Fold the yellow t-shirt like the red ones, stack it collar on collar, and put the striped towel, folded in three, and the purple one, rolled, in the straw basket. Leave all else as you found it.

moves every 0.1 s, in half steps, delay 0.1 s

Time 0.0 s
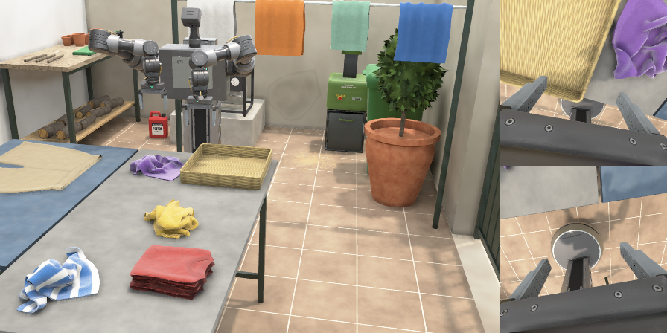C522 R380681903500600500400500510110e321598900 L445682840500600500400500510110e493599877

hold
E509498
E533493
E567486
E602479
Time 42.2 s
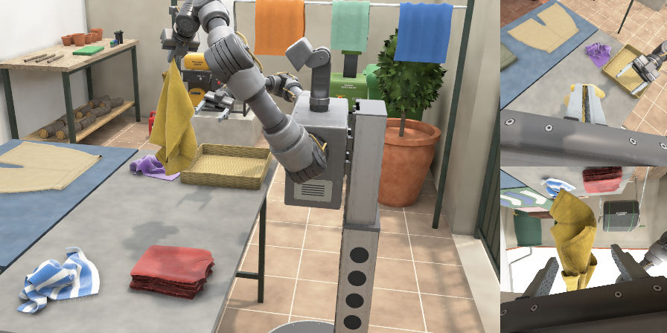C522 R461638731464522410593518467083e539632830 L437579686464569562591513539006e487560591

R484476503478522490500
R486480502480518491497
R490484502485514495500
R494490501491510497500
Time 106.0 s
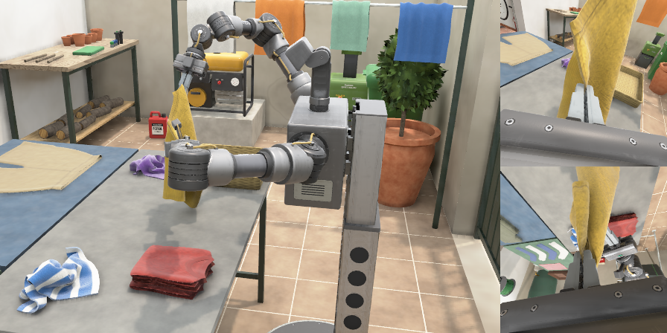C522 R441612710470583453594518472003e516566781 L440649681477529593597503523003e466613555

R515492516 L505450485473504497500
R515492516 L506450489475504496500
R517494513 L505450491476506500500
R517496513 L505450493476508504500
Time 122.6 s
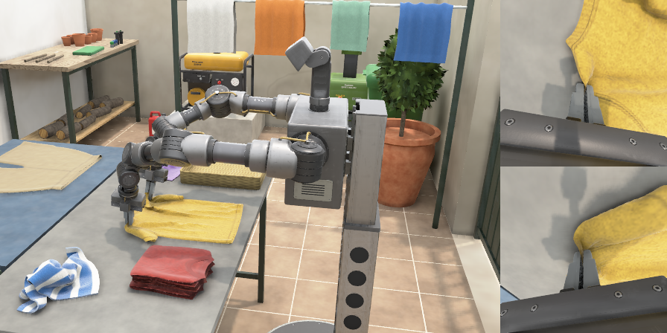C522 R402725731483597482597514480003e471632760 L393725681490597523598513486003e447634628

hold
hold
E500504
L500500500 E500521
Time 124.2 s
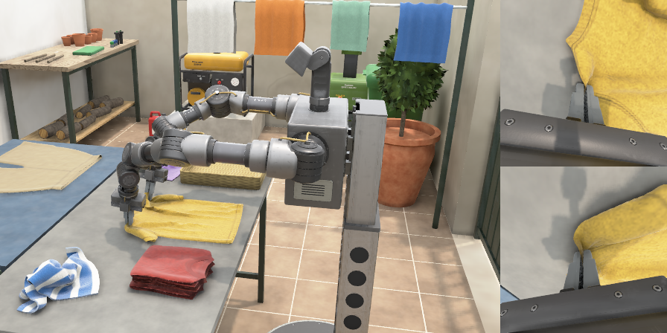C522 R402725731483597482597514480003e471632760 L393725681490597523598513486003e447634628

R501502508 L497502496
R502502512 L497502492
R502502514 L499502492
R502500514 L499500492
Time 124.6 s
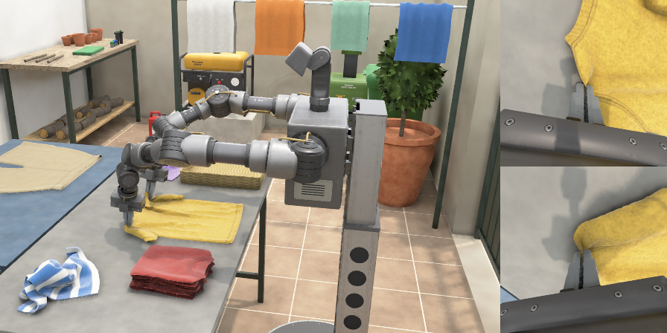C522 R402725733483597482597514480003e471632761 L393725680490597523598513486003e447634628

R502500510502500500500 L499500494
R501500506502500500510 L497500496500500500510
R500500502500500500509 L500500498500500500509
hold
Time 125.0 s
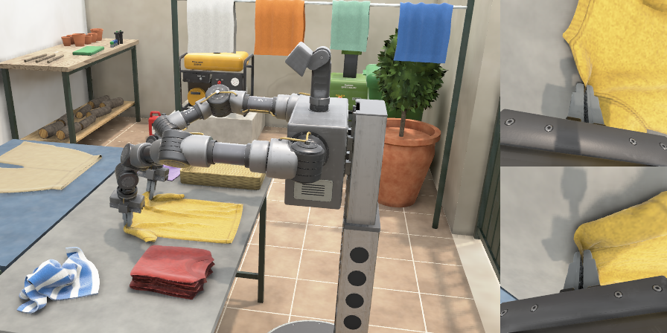C522 R402726734483597482597514480005e471632762 L393726679490597523598513486011e447634627

L500500500
R500500500500500500512 L500500502500500500512
hold
hold
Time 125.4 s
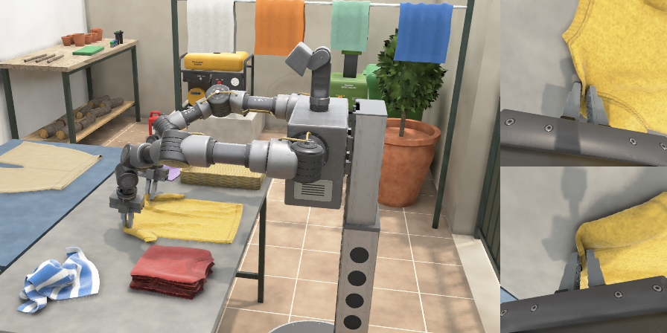C522 R402726735483597482597514480012e471632762 L393726679490597523598513486012e447634627

hold
R502500500500500500511 L500500498500500500512
hold
hold
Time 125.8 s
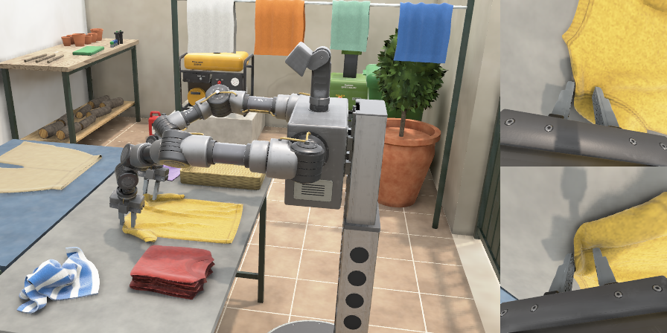C522 R403726734483597482597513480035e471632762 L393726679490597523598513486036e447634627

hold
R492496501 L494496503
R484490501 L489490504
R478482502 L478482504
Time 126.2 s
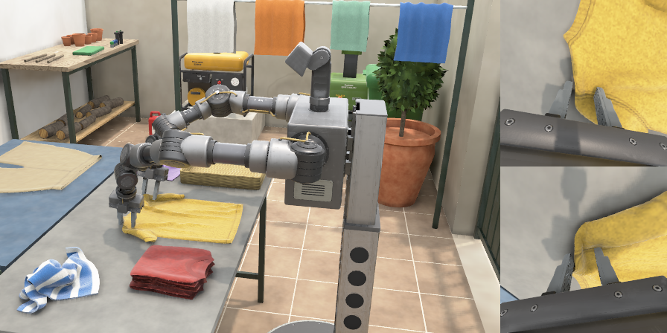C522 R401725735483597482597513480035e471632760 L391725679490597523598513486036e447634629

R474474505e495506472 L474474503
R479458510 L479460498
R493448517 L488446488
R500438524 L492438479
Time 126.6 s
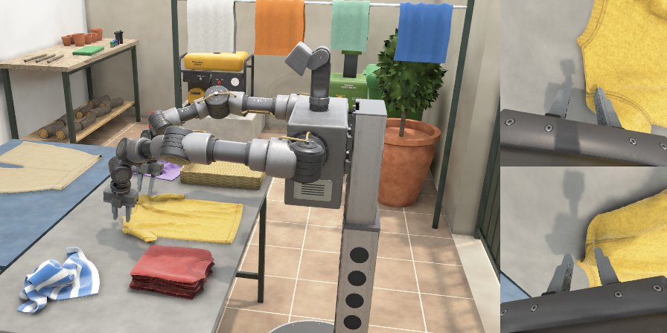C522 R397717737483597482597514480035e470630758 L387717679490597523598513486036e448631631

R507438527 L495436472
R510442531502500498500 L498440468498500498500
R513448530503498495500 L502448467495500497500
R522452531505498495500 L510454466493500497500
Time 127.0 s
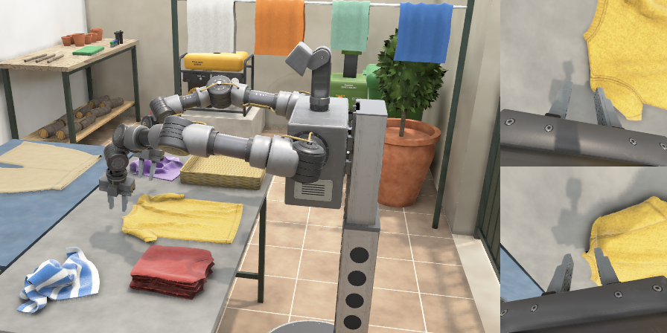C522 R399705743484597483597512480035e472621762 L387705673491597521598512486036e448622626

R528454532505500495500 L518454462493500497500
R538456534505500495500 L525454459493502497500
R545458535503500495500 L531458456
R544464531503498495500 L531466458496500499500
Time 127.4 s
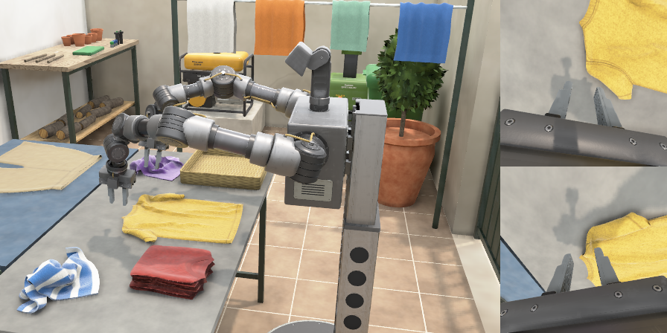C522 R406696750487598486598510481035e476612769 L391696664492598518598510484036e448613617

R539472526 L528474465495500497500
R529484517502500498500 L520482476
R519492515 L513490483
R510498508502500498500 L507496493
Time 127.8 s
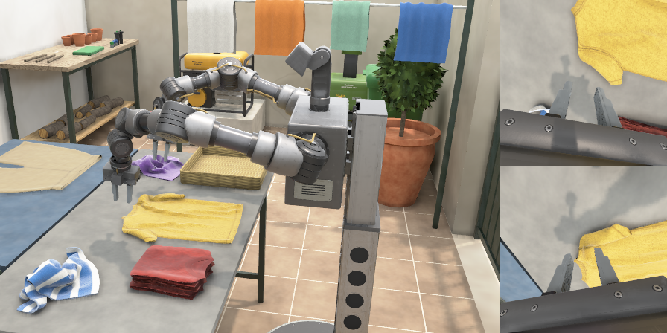C522 R412692754489599488598509481035e481608776 L396692659494599516598509484036e449608610

hold
R500498498
hold
hold
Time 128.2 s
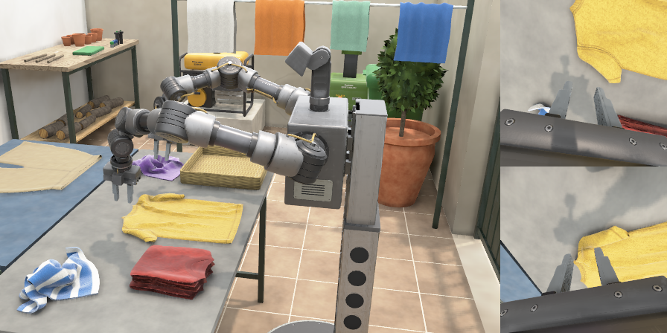C522 R413692754489599488598508482035e481607776 L396692658494599516598509484036e449608610

R500500500
R505500495 L502500500
R514500489 L504502499
R531500478498500498500 L506504499500500498500
R551500467494500499500 L508506499
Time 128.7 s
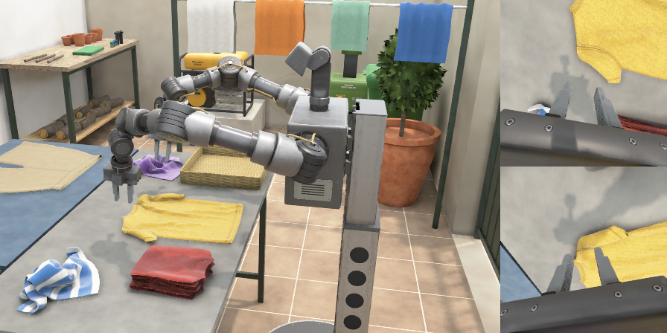C522 R415692753489599488598508482035e482607777 L396692658494599516598509484036e449608610

R569502453493500497500 L512508498500500498500
R581502441493498497500 L516510499500500498500
R583504432491498495500 L516512499500500498500
R581504431491500495500 L516516497499502496500
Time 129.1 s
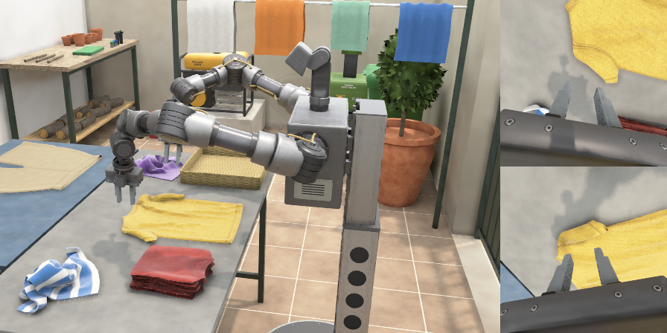C522 R429692742491598483598506482035e487606786 L399694658496599515598507484036e449609608

R577506429491500495500 L514516500
R577508428491498495500 L514516500501500496500
R574510426491498495500 L514516500
R570510425491500495500 L514516498502500498500
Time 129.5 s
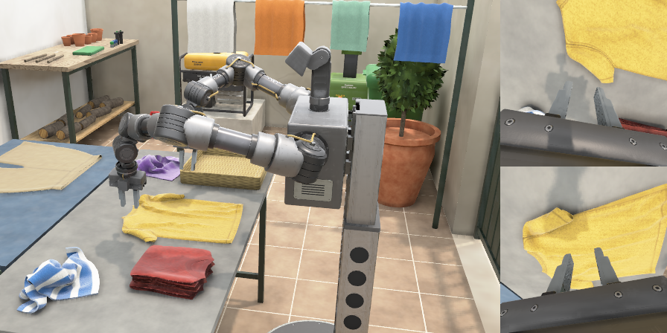C522 R445694728493597478598503482035e488608788 L402697658498599515599504484036e449611607

R565510421491500497500e489504486 L513518496500502498500
R561510420492498499500e484506476 L515520495499502496500
R560514416490498500500e479512471 L516520497
R558516413490500500500 L514520498
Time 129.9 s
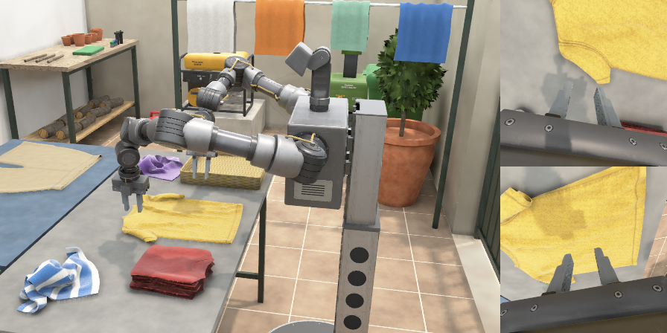C522 R458696711494596472598501483035e484609784 L405701657500599515598502483036e448613605

R555520409490500502500 L514522498502500498500
R553522407490500502500 L513522496
R548524406490500502500 L513524496
R547526408490500502500 L514524498500500498500
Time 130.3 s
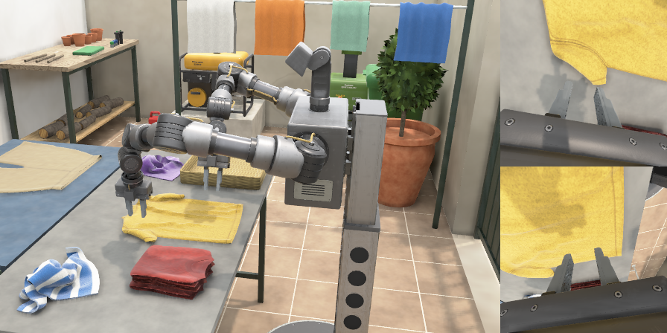C522 R469700692493594466598500482035e477614772 L408706657502599516598501483036e448616602

R545528409490500502500 L514524500
R541532411490500502500 L514524500502500498500
R540538414492500501503e474536413 L514526498502500498520
R534544417 L513528496
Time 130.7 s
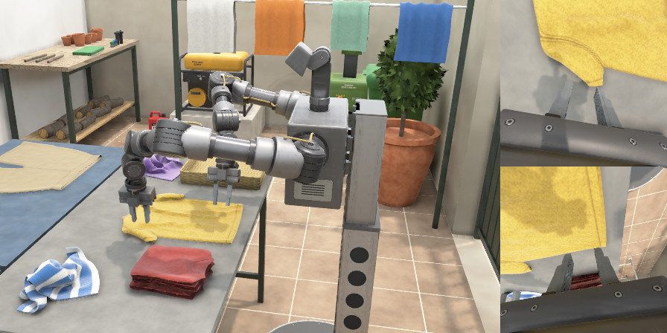C522 R478706673492591459598501482035e471622755 L411711656503599517599500483036e447619601

R531550421498500500505 L516528497500500500535
R524550431 L514524498
R519542446 L510520498500500500513
R510528466500500500500 L508512501
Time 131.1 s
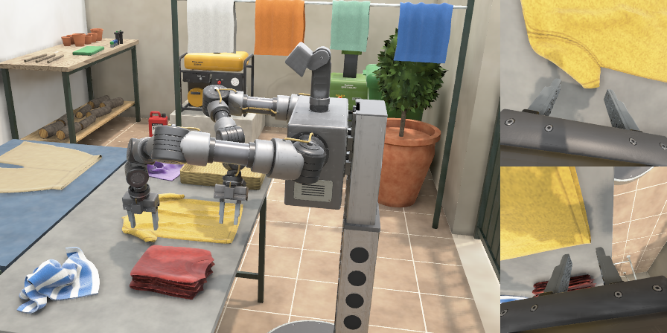C522 R484717658492591459598500482040e468631738 L413717656503599517599500483075e447622599

R505516483 L504508501
L502502500
hold
hold
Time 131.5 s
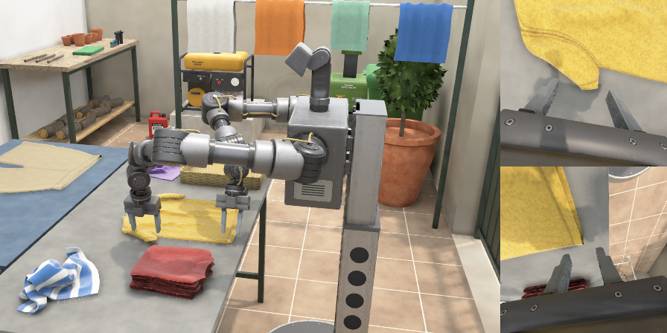C522 R485720654492591459598500482040e468633736 L414718655503599517599500483075e447623599

R502500500
L500502500
R500502500 L500504502
R498506502 L502508502
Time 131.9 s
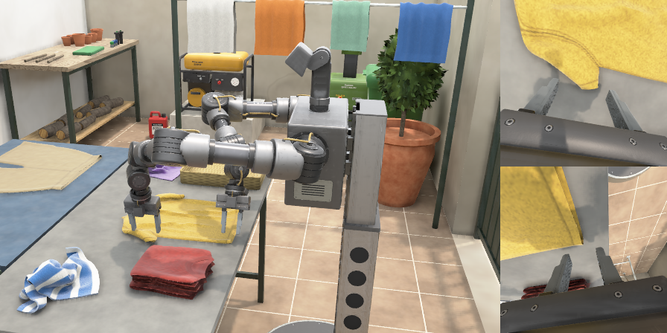C522 R485720654492591459598500482040e468633736 L414718656503599517599500483075e446623599

R498512502 L502514502
R498516502 L502520502
R499518504 L503526504
R497518505 L503526504
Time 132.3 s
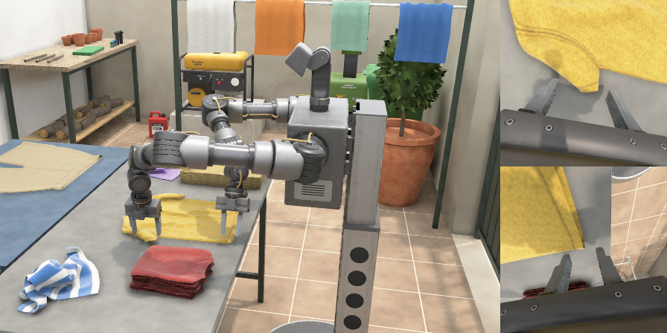C522 R485723655492591459598500482040e468636736 L414722656503599517599500483075e446626600

R498516502 L504524501
R498512502 L502516502500500502500
R500508502 L502512502
hold
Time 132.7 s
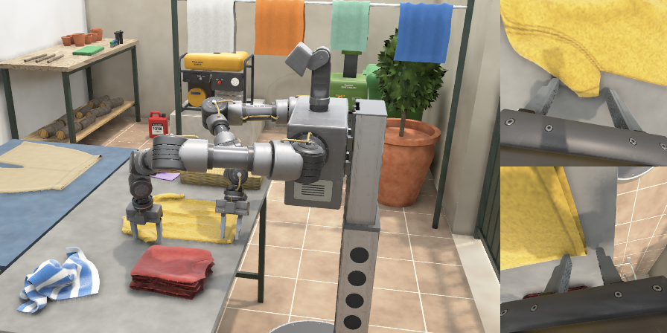C522 R485726655492591459598500482040e468638737 L415726656503599517599500483075e446629600

R500502500
L500500500
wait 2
R500500500
R500502500 L500502500
R500504500 L500504502
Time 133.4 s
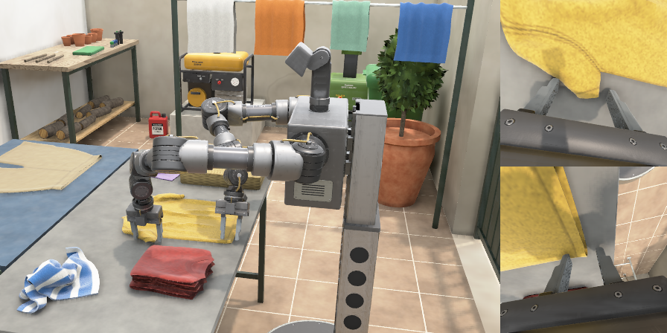C522 R485726655492591459598500482040e468639737 L415727656503599517599500483075e446629600

R500504498 L500506502
R500504498 L500506502
R500504498 L500506500
R500504498 L500504500
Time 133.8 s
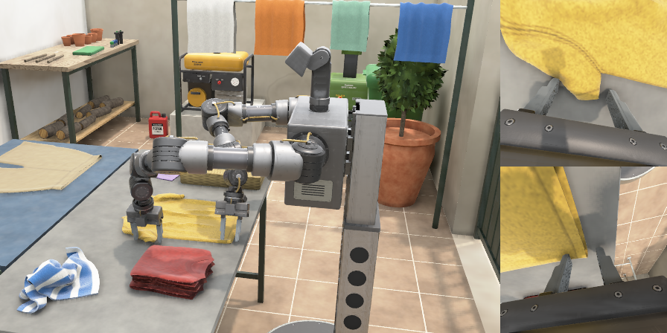C522 R484727655492591459598500482040e468640737 L415728657503599517599500483075e446630601

R500502498 L500504500
R500502498 L500504502
R500502498 L500506502
R502504498 L500506502
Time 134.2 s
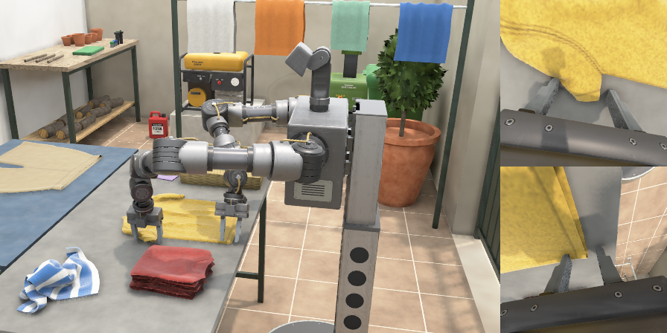C522 R484728654492591459598500482040e468640736 L415729657503599517599500483075e446631601

R502504498 L502506500
hold
hold
R500502500
hold
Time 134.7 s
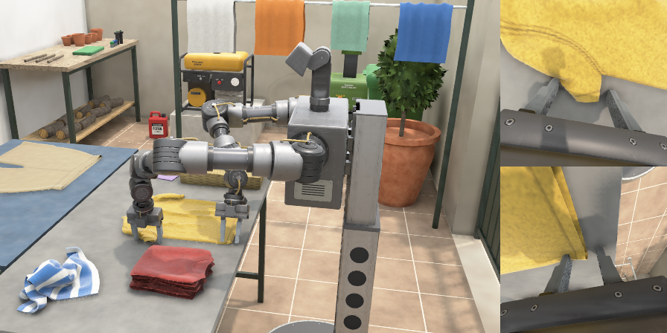C522 R484728654492591458598501482040e468641736 L415729657503599517599500483075e446631601

hold
R500504498
hold
hold
R500504500500498498495 L500506500500500500491
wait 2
R500504498
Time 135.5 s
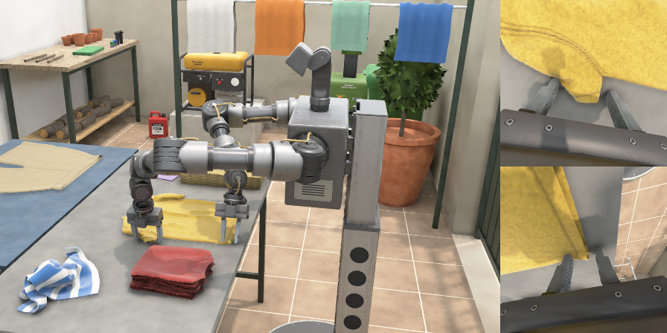C522 R484728654492591458599500483035e468641736 L415729657503599516599500483067e446631601

R500504498500500498495 L500506500502500500489
hold
R500504500500500500495 L500506500500500500490
hold
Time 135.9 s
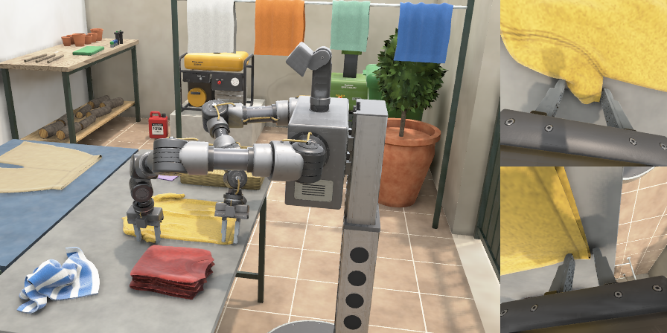C522 R484728654493591458599500483026e468641736 L415729657503598517599500483051e446631601

L500506500500500500497
R500506500
L500504500
hold
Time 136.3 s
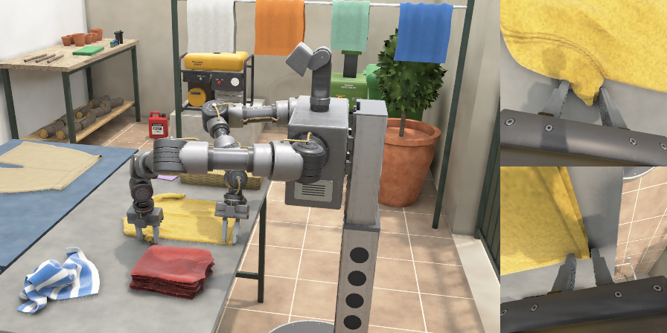C522 R484728654492590458599501483025e468641736 L415729657503599517599500483046e446631601

R500504500 L498506500
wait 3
R500506500
L500504500
hold
L500506500
hold
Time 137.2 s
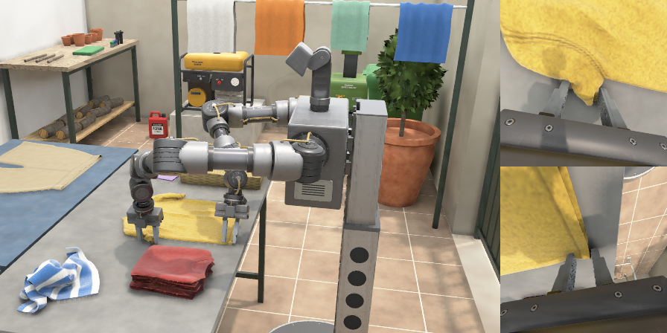C522 R484728654492590458599501483025e468641736 L415729657503599517599500483046e446631601

R500504500
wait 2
R500506500
L498504500
hold
R500504500 L498506500
L500506500500500500503
L500506500500500500503
R500506500500500498500
hold
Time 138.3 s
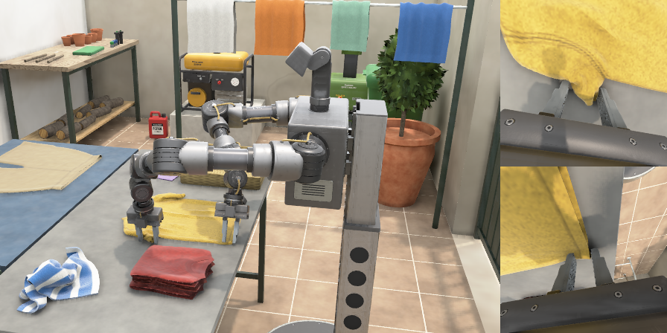C522 R484728654492590458599501483025e468641736 L415729657503599517599500483048e446631601

L502506500500500500497
R500504500
hold
hold
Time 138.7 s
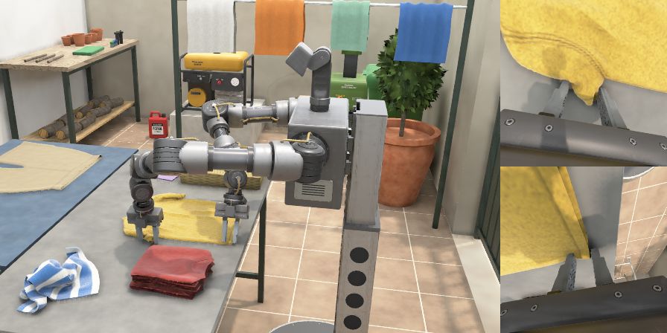C522 R484728654492590458598500483025e468641736 L415729657503599517599500483045e446631601

R500506500
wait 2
R500504500 L498506500500500500503
hold
R500506500
L498504500
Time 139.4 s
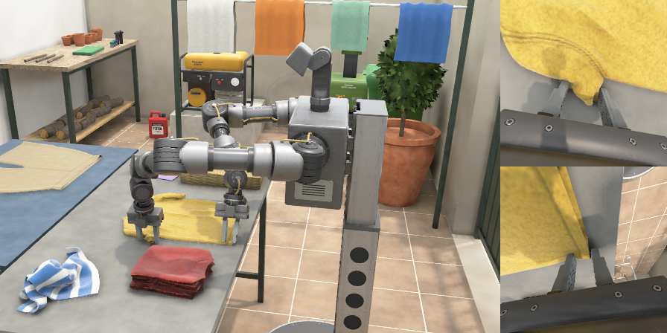C522 R484728654492590458598501483025e468641736 L415729657503599517599500483048e446631601

L498506500500500500497
hold
hold
L500504500
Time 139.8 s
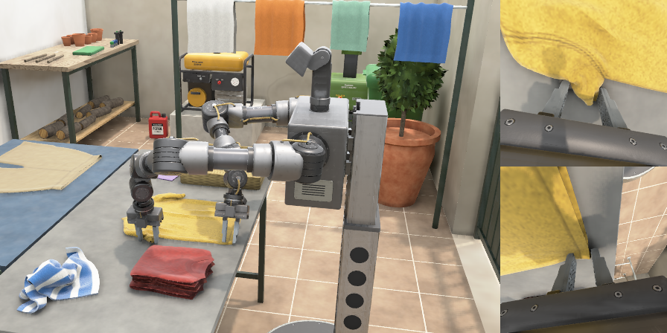C522 R484728654492590458598500483025e468641736 L415729657503599516599500483046e446631601

hold
L500506500
R500504500
hold
hold
R500506500
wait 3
R500504500500500498493 L500504500502500500490
L500506500502500500490
R500506500 L500506500500500500490
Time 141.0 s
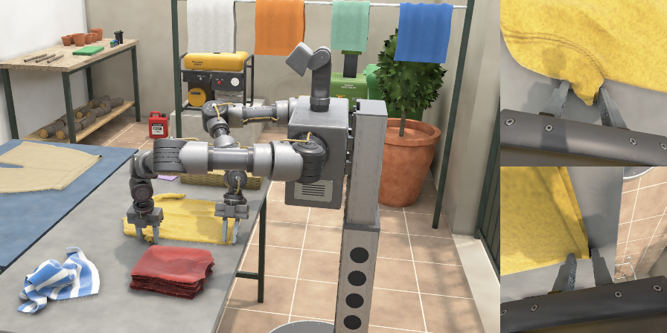C522 R484728654492590458598500483019e468641737 L415729657503598517599500483037e446631601

hold
R500506500502500500495 L498506500500500500490
L498504500500500500490
R502504500500500498496 L500506500500500500490
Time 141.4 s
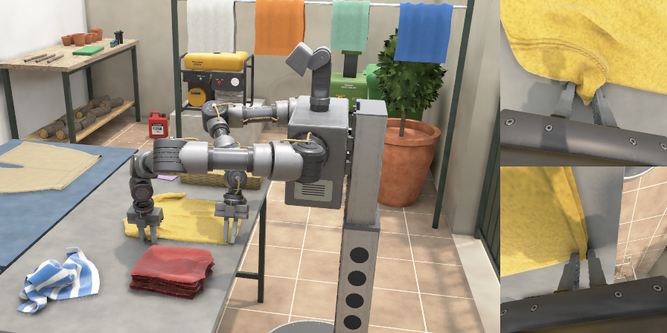C522 R484728654492591458598501482014e468641736 L415729657503599517599500483027e446631601

R502506500500500498500 L500506500500500500490
R502506500500500498496 L500504500500500500491
hold
L500506500502500500495
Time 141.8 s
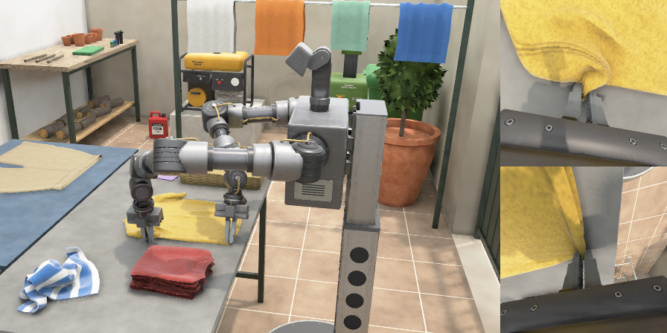C522 R484728654492590458598500482005e468641736 L415729657503599516599500483009e446631601

hold
R500504502
R500506502
R500506500
hold
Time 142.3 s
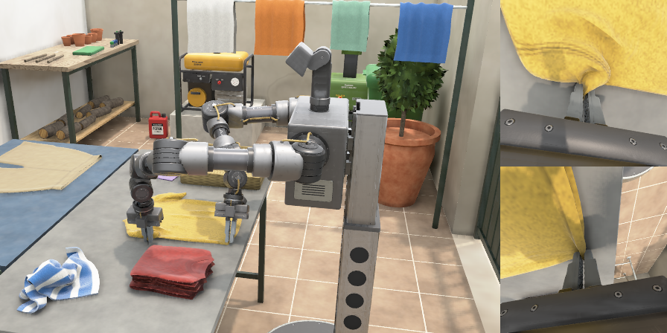C522 R484728654492590458598500482005e468641736 L415729657503598517599500483005e446631601

L500504500
L500506500
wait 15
R500504502
hold
R500506500
hold
L500504500
hold
L500506500
hold
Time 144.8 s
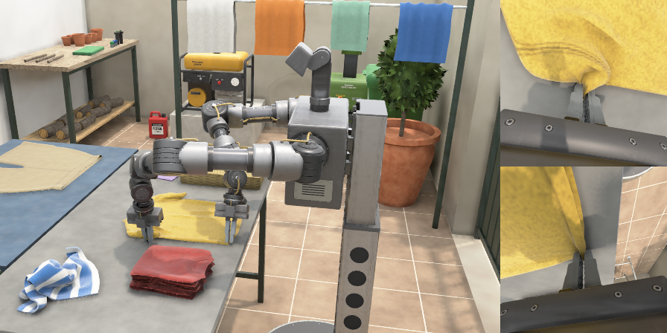C522 R484728654492590458598500482005e468641736 L415729657503598517599500483005e446631601

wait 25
R500502502 L500500500
R498498502500498500500 L500494502498502500500
R498492502 L499480504
R499484504496500501500 L499468508498500500500
R499478508 L502460512496500501500
